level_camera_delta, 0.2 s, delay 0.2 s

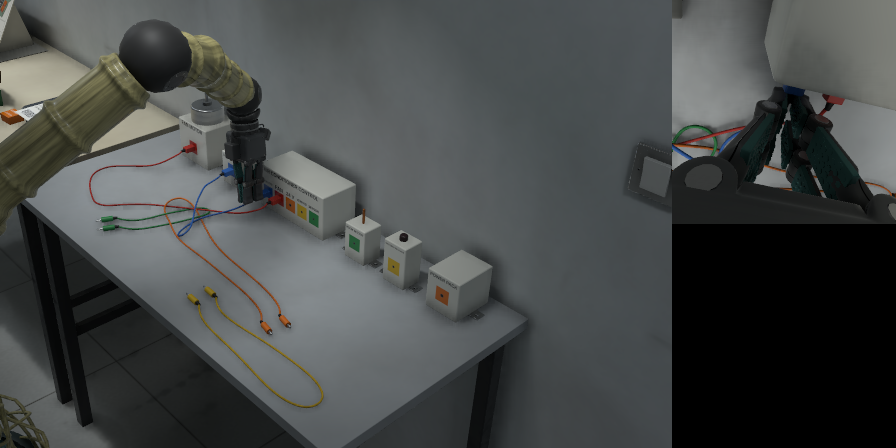R -178 948 1654, 6 98 -18, 67 -17 -73, 7. Base. Camera 1005, 1 53 85, 100 -2 0

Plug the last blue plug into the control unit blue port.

R507500506501500499500 B500500500
